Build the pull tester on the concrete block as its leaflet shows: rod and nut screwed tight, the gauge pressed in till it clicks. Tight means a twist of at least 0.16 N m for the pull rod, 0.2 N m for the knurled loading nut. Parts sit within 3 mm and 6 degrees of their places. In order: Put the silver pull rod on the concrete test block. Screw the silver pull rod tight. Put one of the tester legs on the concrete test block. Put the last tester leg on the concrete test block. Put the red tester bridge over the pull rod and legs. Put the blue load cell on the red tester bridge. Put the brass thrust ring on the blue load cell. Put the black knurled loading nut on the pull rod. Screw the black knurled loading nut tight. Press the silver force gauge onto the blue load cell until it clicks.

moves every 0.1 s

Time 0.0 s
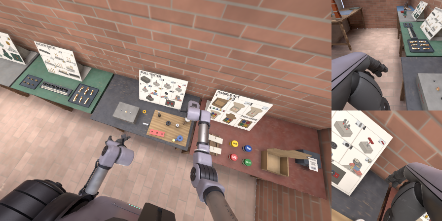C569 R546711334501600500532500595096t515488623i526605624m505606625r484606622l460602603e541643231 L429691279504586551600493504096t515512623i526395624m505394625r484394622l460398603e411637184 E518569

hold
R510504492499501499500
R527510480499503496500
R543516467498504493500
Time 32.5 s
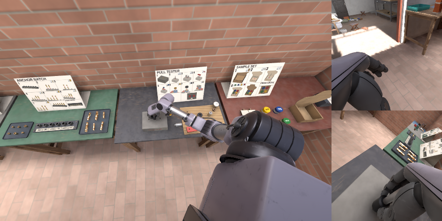C563 R479714342501600500400501496017t514531624i522565625m505562625r488558622l469559610e561651293 L445693172451586515518493598096t515512623i526395624m505394625r484394622l460398603e533640134 E441563

R499501499501560501500t503512497
R499501499501560501500t503512497i499492498m500498499
R499501499501560500500
R498501498501561500500t503513496
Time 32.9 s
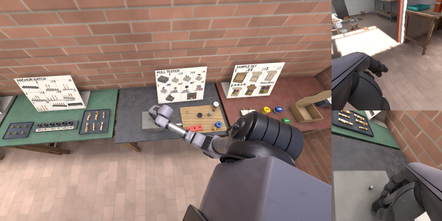C563 R480714342500600499431501572018t514530624i522564625m505561625r488558622l469559610e558655274 L445693172451586515518493598096t515512623i526395624m505394625r484394622l460398603e533640134 E441563

R498501499502560499500
R497501499502560499500
R497501499501561499500
R497501500501561499500t504516495i499491497m500497499
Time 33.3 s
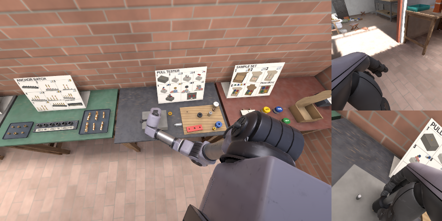C563 R480715342500600499509501600018t513530624i522564625m505562625r488558622l469559610e541654267 L445693172451586515518493598096t515512623i526395624m505394625r484394622l460398603e533640134 E441563

R497500500501560499500t505517495
R497500501501560499500t505518495i499490497
R497500501500560499500t506519494
R497500502500559499500i499489497m500496498
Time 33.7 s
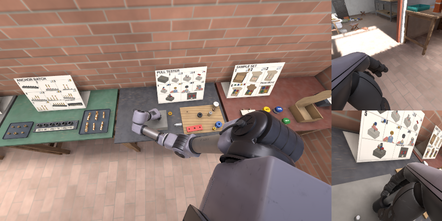C563 R479715342499600500581500559018t513530624i522564625m505562625r488558622l469559610e521647277 L445693172451586515518493598096t515512623i526395624m505394625r484394622l460398603e533640134 E441563

R497500502500559499500
R498500502500552499500
R499499502500541500500t505514496i499491497m500496499
R499499502500524500500t502504499i500497499m500498500
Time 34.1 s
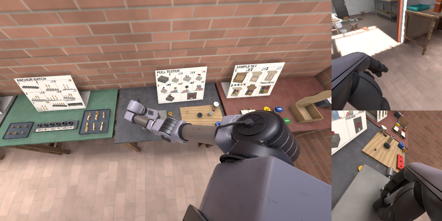C563 R479715342500600501600500491018t513531624i522565626m505563625r488558622l469559610e507634292 L445693172451586515518493598096t515512623i526395624m505394625r484394622l460398603e533640134 E441563

Rt500499500i500499500m500499500
Ri500501500m500501500r500501500l500501500
Rt500499500r500502500l500502500
Rt500499500m500501500
Rt500497500i500502500m500502499r500504500l499504500
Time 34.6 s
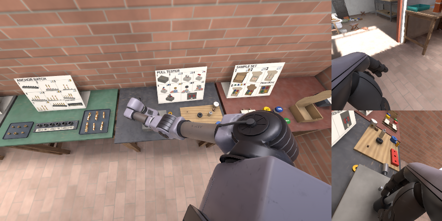C563 R479715342500600501598500483022t513529624i522567626m505565625r488560622l469560610e505632294 L445693172451586515518493598096t515512623i526395624m505394625r484394622l460398603e533640134 E441563

Rt501493500i501506499m500507499r499508500l499507500
Rm500508499r499510500l498510500
Ri500503500m500506500r499509500l498508500
Rt501498501m500501501l499506500
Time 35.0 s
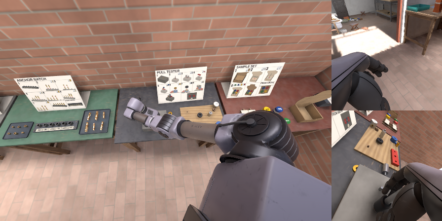C563 R479715342500600501599500483035t514523624i523573625m505573624r487570622l467570610e505632295 L445693172451586515518493598096t515512623i526395624m505394625r484394622l460398603e533640134 E441563

hold
hold
hold
hold
R500500500499486499500t501497500i500502500m500503500r500503500l499503500
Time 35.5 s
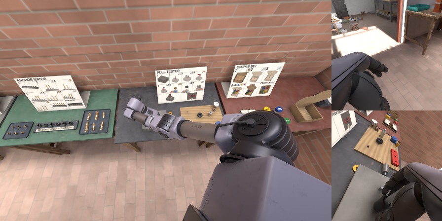C563 R479714342500600501599500484035t515522625i523572625m505572625r487572622l467573610e505632295 L445693172451586515518493598096t515512623i526395624m505394625r484394622l460398603e533640134 E441563

R500500500499470499500t501495500i500505500m500506500r499506500l499505500
R500501498500455500500t500495500m500505500
R500501498500445500500r500503500
R501501499500440500500
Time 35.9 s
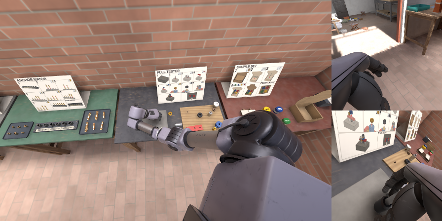C563 R479715342500600499588500548045t515517625i523577625m505577626r486578622l466577610e515643282 L445693172451586515518493598096t515512623i526395624m505394625r484394622l460398603e533640134 E441563

R501501499501439500500
R501500500501439500500
R501501499501439500500
R501500500501439500500
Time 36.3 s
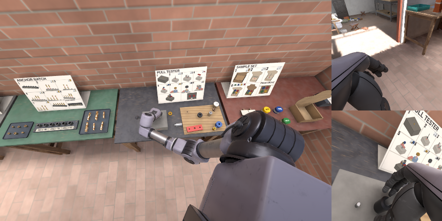C563 R479715342501600499522500598046t515516625i523577625m505577626r486578622l466577610e534652269 L445693172451586515518493598096t515512623i526395624m505394625r484394622l460398603e533640134 E441563

R501500500500439500500
R502500501500438501500
R501499501500440501500
R501499501500439501500
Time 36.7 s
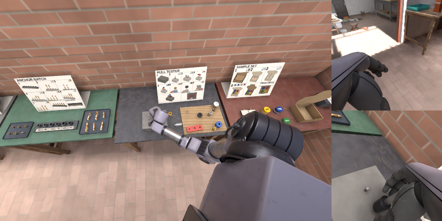C563 R479715342502600500441501580046t515516625i523577625m505577626r486578622l466577610e553655270 L445693172451586515518493598096t515512623i526395624m505394625r484394622l460398603e533640134 E441563

R500499501500440501500
R499499502499439502500
R500500502498441501500
R499499501498439501500
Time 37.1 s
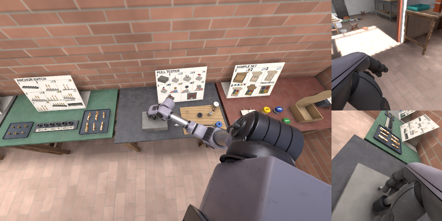C563 R479715342502600501400502508046t515516625i523577625m505577626r486578622l466578610e562652286 L445693172451586515518493598096t515512623i526395624m505394625r484394622l460398603e533640134 E441563

R499499501499439501500t500503500i500498500m500498500r500498500
R500499501498440501500t500505500i500495500m500495500r500495500l501497500
R500499501498442500500t500503500i500499500m500499500l501496500
R499499501498450500500t501510498i500496499m500498499l501496500
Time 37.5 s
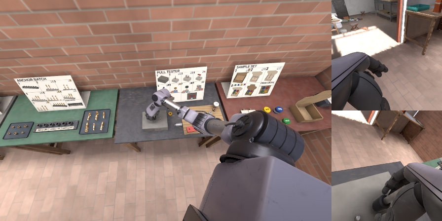C563 R479715343500600502427501431039t515520625i523574625m505574625r487573622l466574610e550646303 L445693172451586515518493598096t515512623i526395624m505394625r484394622l460398603e533640134 E441563

R499499500498460500500t500501500i500498500m500498500l500501500
R500499499498477500500t500504500i500495500m500494500r500496500l500499500
Rt500504500i499493500m500492500r501492500l501495500
R501500500499498499500t500504500i499490500m500493500r500494500l502491500
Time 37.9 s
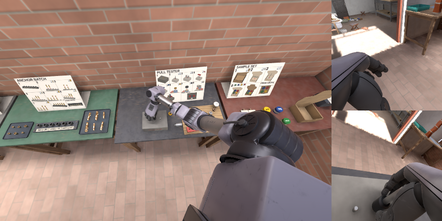C563 R479715342500600500449500414026t515526624i522568625m505568625r487568622l467571610e538642307 L445693172451586515518493598096t515512623i526395624m505394625r484394622l460398603e533640134 E441563

Rt500504500i500496500m500495500r501494500l502490500
Rt500503500i500501500m500495500r500496500l501496500
Rt500503500l501497500
Rt500503499i500496499m500499499r500497500l501497500
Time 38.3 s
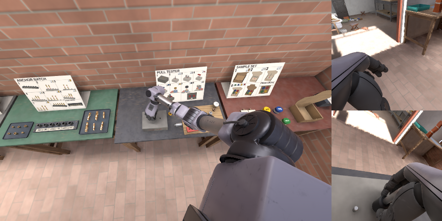C563 R479714342500600500450500413021t515528624i522567625m505563625r488563622l468565610e537642308 L445693172451586515518493598096t515512623i526395624m505394625r484394622l460398603e533640134 E441563

Rt501513496i499490498m500497498r500496500l501496500
Rt501515495i499489497
R500500500500503500500t502517494i499489497m500496498
R500500500500515500500t502518495i499489497m500495499
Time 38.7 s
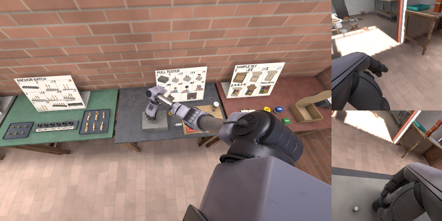C563 R479715342500600500449500414018t515531623i522565625m505563624r488559622l469561610e538642308 L445693172451586515518493598096t515512623i526395624m505394625r484394622l460398603e533640134 E441563

R500501500501529500500t502518494i499488496r500499500l500499500
R501501500501544500500t503519494i499487497m500495499
R501501500500554501500t503520493i499486496m500494498r500499500l500498500
R501501499500560501500t504522492i499485496
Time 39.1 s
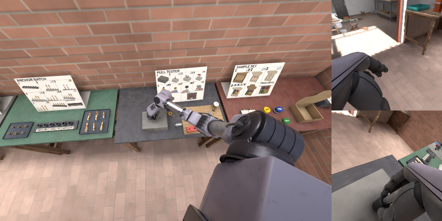C563 R479715343501600500407501464017t514531624i522565625m505562625r488558622l469559610e554647301 L445693172451586515518493598096t515512623i526395624m505394625r484394622l460398603e533640134 E441563

R500501499501561501500t504523491i499485495
R500501499501561501500t504521493
R499501499501561501500t504520493i499487496m500495498
R499501499501560500500t503518494
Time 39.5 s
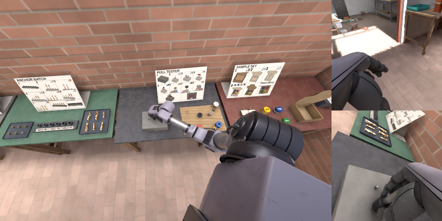C563 R480715342501600499412501547017t514531624i522565625m505561625r488558622l470559610e562653282 L445693172451586515518493598096t515512623i526395624m505394625r484394622l460398603e533640134 E441563

R498501499501559500500t503517495i499489497m500496499
R498501499502560500500t503516495i499490497m500497499
R498501499502560500500t504515496
R497501499501560499500t504514496i499491498
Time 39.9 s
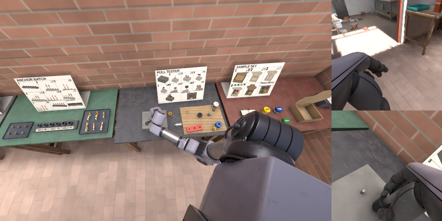C563 R480715342500600499477501597018t514530624i522564625m505561625r488558622l470559610e550655268 L445693172451586515518493598096t515512623i526395624m505394625r484394622l460398603e533640134 E441563

R497501500501560499500
R497501500501560499500i499492498m500498499
R497501500501560499500
R497501501501562499500
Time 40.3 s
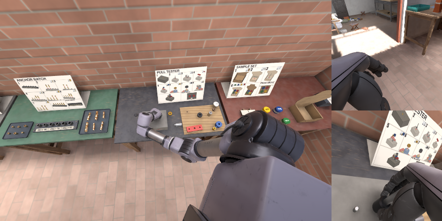C563 R479715342500600500559500581018t513530624i522564626m505562625r488558622l470559610e531651271 L445693172451586515518493598096t515512623i526395624m505394625r484394622l460398603e533640134 E441563

R497500501500561499500
R497500501500559500500t506516495i499491497m500496499
R497500502500559499500t506517495i499490497
R498500502500551499500i499489497
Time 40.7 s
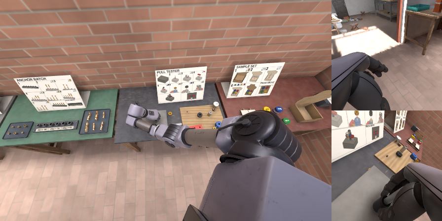C563 R479715342500600501599500512018t513531624i522565626m505563625r488558622l470559610e512640286 L445693172451586515518493598096t515512623i526395624m505394625r484394622l460398603e533640134 E441563

R499500502500541499500t505513497i499491498m500496499
R499500502500524500500t502504499i500497499m500498499
Rt500499500i500500499m500500499
Ri500500499m500501500r500501500l500501500
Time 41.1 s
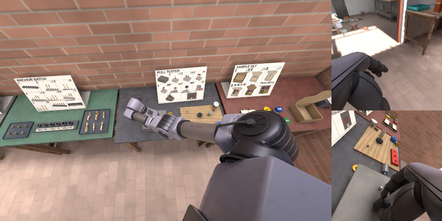C563 R479715342500600501599500483019t513530624i522566626m505564625r488558622l470559610e505632294 L445693172451586515518493598096t515512623i526395624m505394625r484394622l460398603e533640134 E441563

Rt500499500i500501500r500502500l500502500
Rt500499500m500501500
Rt500497500i500502501m500502500r500504500l499504500
Rt501493500i500505500m500507499r499508500l499507500
Rm500508500r499510500l499507500
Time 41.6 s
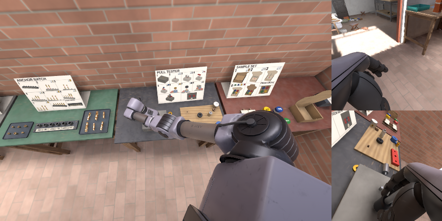C563 R479715342500600501599500483027t513526624i522569626m505568625r488563622l469563610e505632295 L445693172451586515518493598096t515512623i526395624m505394625r484394622l460398603e533640134 E441563

R500499500499500499500m500505500r499509500l498508500
Rt501498501i500501500l499507500
R500500500m500499500
hold
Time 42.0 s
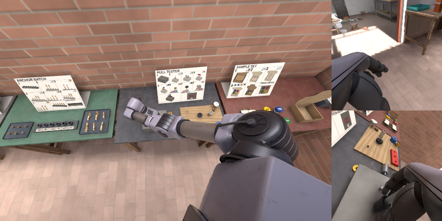C563 R479715342500600500599500483036t515522625i523572626m505572625r487572622l467572610e504631295 L445693172451586515518493598096t515512623i526395624m505394625r484394622l460398603e533640134 E441563

hold
R500500500500486500500t500499500i500501500m500501500r500502500l500501500
R500500500500470500500t500496500i500504500m500505500r500505500l499505500
R500501498500454500500t500495500i500505500r500505500
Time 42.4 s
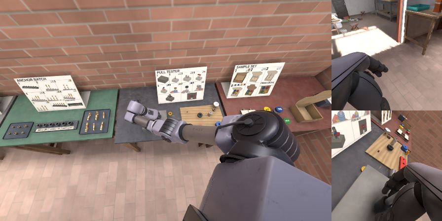C563 R479715342500600500600500509040t515520625i523575626m505575625r487575622l466575610e508636291 L445693172451586515518493598096t515512623i526395624m505394625r484394622l460398603e533640134 E441563

R500501498500445500500m500504500
R501501499500440499500
R501501498500439499500
R501500500501440500500
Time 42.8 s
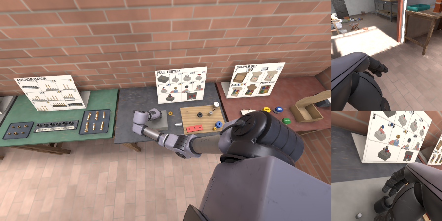C563 R479715342500600499559501580045t515517625i523577626m505577625r487577622l466577610e524649275 L445693172451586515518493598096t515512623i526395624m505394625r484394622l460398603e533640134 E441563

R502500499501439500500
R502500500501440500500
R501500500500439500500
R501500501500440501500
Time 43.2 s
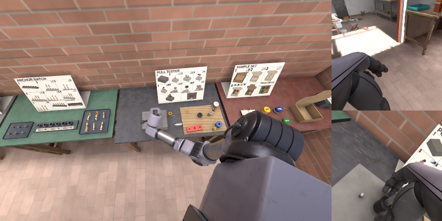C563 R479715342501600499479501598045t515517625i523577626m505577625r487577622l466577610e544654267 L445693172451586515518493598096t515512623i526395624m505394625r484394622l460398603e533640134 E441563

R501500501500440501500
R501500501500439501500
R501499501500439501500
R500499501499439501500
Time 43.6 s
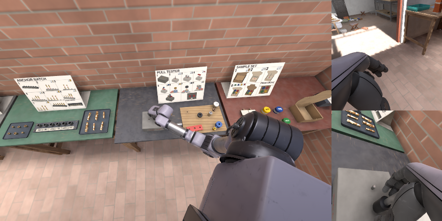C563 R479715342502600501419501558045t515517625i523577626m505577625r487577622l466577610e559655276 L445693172451586515518493598096t515512623i526395624m505394625r484394622l460398603e533640134 E441563

R500499501499439501500
R499499501499441501500
R500499501498440501500t500504500i500498500m500498500r500498500
R500499501498440500500t500505500i499494500m500495500r500495500l501497500
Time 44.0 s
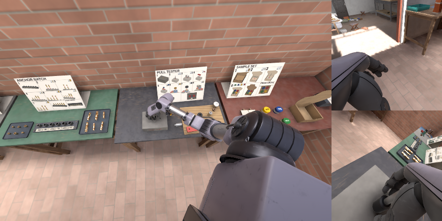C563 R479715342501600501406501466043t515518625i523576626m505576625r487576622l466577610e559649296 L445693172451586515518493598096t515512623i526395624m505394625r484394622l460398603e533640134 E441563

R500499501498442500500
R499499500498449500500t500505499i500497499m500499500l501496500
R500499499498460500500t501512498i500495499m500498500r500495500l501494500
R500499499498476500500t500502500i500496500m500497500r500497500l500500499
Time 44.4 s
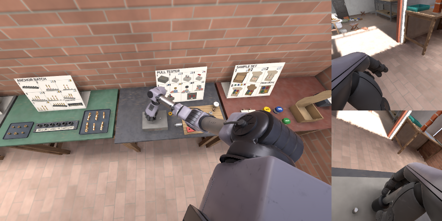C563 R479715342500600501447501415029t515527624i523570625m505573625r487570622l467572610e540643307 L445693172451586515518493598096t515512623i526395624m505394625r484394622l460398603e533640134 E441563

R501500499499490500500t500502500i499494500m500493500r501494500l500498500
Rt500496501m500491500r501494500l501496500
Ri500496500m500495500l501495500
Ri500501500m500495500r500496500l501495500
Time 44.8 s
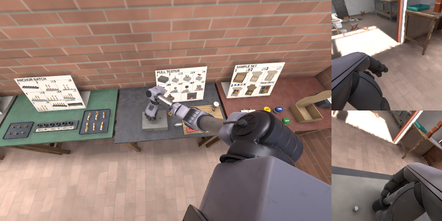C563 R479715342500600500450500414025t515525625i522566625m505564625r488564622l468568609e538642307 L445693172451586515518493598096t515512623i526395624m505394625r484394622l460398603e533640134 E441563

R500500501t500509498i500496499m500499499r500497500l501494500
Rt501521494i499491497m500497498
Rt503529489i499485495m500495497l501496500
Rt503525491
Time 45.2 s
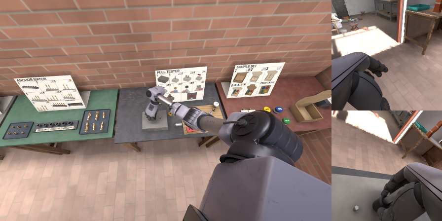C563 R479715343500600501450500414018t515531623i522565625m505563624r488561622l469562610e537642308 L445693172451586515518493598096t515512623i526395624m505394625r484394622l460398603e533640134 E441563

R500500500500502500500t503524491i499484495m500493498r500498500l500498500
R500500500500514500500t503521493i499485496m500494499
R500500500500529500500t503516495i499488497m500496499
R500501500500545500500t503517494i499487496
